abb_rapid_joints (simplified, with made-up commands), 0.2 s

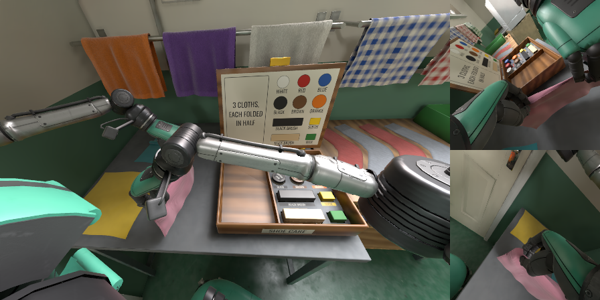R joints 87 -12 -86 92 86 -59 -11, 225 288 139, 0 2 -100, -38 92 2, 0, tips 17 46 121, 21 61 126, 4 58 125, -12 54 122, -28 55 109. L joints 77 100 -75 115 125 -63 -63, 381 348 140, 1 -3 -100, -37 93 -3, 0, tips 16 -47 121, 21 -60 125, 4 -55 124, -13 -54 122, -28 -55 109. Torso joints 234. Base. Head 26 35. Camera 138 38 491, 65 36 -67, 43 -90 -6
T_ROB_R: MoveAbsJ [87.0,-11.8,-86.1,92.3,85.7,-58.7,-10.8], v10, fine, tool0;
T_ROB_R: g_MoveTo 0.0;
T_ROB_R: Set_thumb [16.8,46.3,121.2];
T_ROB_R: Set_index [21.5,60.8,125.7];
T_ROB_R: Set_middle [3.9,58.0,125.1];
T_ROB_R: Set_ring [-12.2,53.6,122.2];
T_ROB_R: Set_little [-27.8,55.2,109.2];
T_ROB_L: MoveAbsJ [77.2,99.6,-74.6,114.5,125.2,-63.2,-63.1], v10, fine, tool0;
T_ROB_L: g_MoveTo 0.0;
T_ROB_L: Set_thumb [16.3,-47.0,121.0];
T_ROB_L: Set_index [21.1,-59.6,125.3];
T_ROB_L: Set_middle [3.7,-55.2,123.9];
T_ROB_L: Set_ring [-12.5,-53.6,121.9];
T_ROB_L: Set_little [-28.0,-55.4,109.2];
Set_torso [233.9];
Set_base [0.0,0.0,0.0];
Set_head [25.8,35.5];

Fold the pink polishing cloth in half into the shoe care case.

T_ROB_R: MoveAbsJ [88.5,-11.8,-86.4,92.2,87.1,-58.1,-10.8], v30, fine, tool0;
T_ROB_R: Set_thumb [17.7,61.6,114.0];
T_ROB_R: Set_index [20.0,46.6,120.4];
T_ROB_R: Set_middle [4.3,51.3,121.9];
T_ROB_R: Set_ring [-12.1,53.8,121.9];
T_ROB_R: Set_little [-27.6,55.8,109.2];
T_ROB_L: MoveAbsJ [77.5,99.5,-74.2,114.3,125.2,-63.7,-62.8], v20, fine, tool0;
T_ROB_L: Set_thumb [17.5,-61.9,113.8];
T_ROB_L: Set_index [20.2,-45.7,120.1];
T_ROB_L: Set_middle [4.1,-51.4,122.2];
T_ROB_L: Set_ring [-12.5,-53.5,122.0];
T_ROB_L: Set_little [-28.0,-55.3,109.3];
Set_torso [232.8];
